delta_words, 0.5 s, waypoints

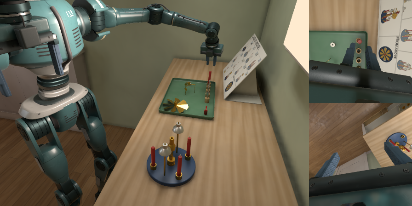R -265 194 415, 0 100 0, 56 0 83, 110. L 316 439 1122, 16 94 31, 89 0 -46, 26. Base. Camera 598, -1 53 85, 100 1 0

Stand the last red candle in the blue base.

R right 0 L right 5 down 16 away 14 ccw 1 B500500500
